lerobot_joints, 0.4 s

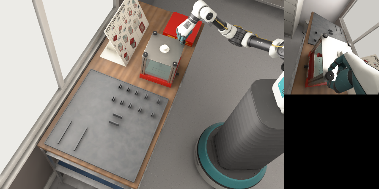R joints 40 47 93 69 -98 -26, 519 -419 238, 0 0 -100, 79 61 0, 10, tips 8 29 124, 21 63 126, 7 45 69, -10 41 62, -22 41 56. Torso joints 342. Base. Camera 940 754 1583, -10 -51 -86, -100 5 8
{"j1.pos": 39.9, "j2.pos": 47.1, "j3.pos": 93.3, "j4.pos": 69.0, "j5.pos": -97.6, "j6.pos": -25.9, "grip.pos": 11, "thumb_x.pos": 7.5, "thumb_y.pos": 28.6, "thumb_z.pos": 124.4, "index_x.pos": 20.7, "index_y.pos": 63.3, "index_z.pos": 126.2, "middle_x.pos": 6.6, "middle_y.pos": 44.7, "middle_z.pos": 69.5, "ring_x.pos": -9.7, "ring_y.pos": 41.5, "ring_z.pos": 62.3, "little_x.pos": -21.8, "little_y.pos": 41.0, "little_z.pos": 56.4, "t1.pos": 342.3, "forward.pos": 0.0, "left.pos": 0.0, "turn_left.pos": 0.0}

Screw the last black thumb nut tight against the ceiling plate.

{"j1.pos": 39.9, "j2.pos": 47.1, "j3.pos": 93.4, "j4.pos": 68.9, "j5.pos": -97.6, "j6.pos": -25.9, "grip.pos": 14, "thumb_x.pos": 14.7, "thumb_y.pos": 25.3, "thumb_z.pos": 124.5, "index_x.pos": 14.6, "index_y.pos": 66.4, "index_z.pos": 126.0, "middle_x.pos": 6.5, "middle_y.pos": 44.6, "middle_z.pos": 69.1, "ring_x.pos": -9.8, "ring_y.pos": 41.5, "ring_z.pos": 62.5, "little_x.pos": -21.5, "little_y.pos": 41.0, "little_z.pos": 55.9, "t1.pos": 342.3, "forward.pos": -0.2, "left.pos": -0.1, "turn_left.pos": 0.0}
